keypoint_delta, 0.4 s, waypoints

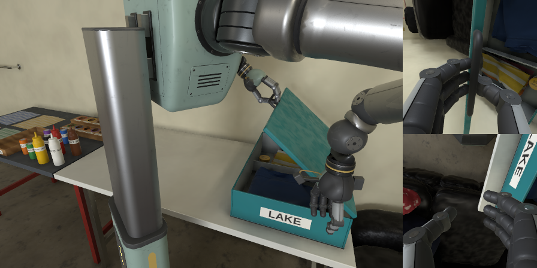R 317 460 487, 1 100 -1, 15 1 99, 40, tips 0 -29 145, 23 28 147, 0 28 147, -23 28 146. L 284 267 927, 71 63 -31, -57 78 25, 0, tips 0 7 144, 23 -5 146, 0 -7 148, -23 -5 146. Base. Camera 648, 0 41 91, 100 1 0

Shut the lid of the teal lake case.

R500500500501500505500500496t500501500i500500500m500499500r500499500 L465554516506492497505491498t500494497i500501500m500507497r500502499 B500500500
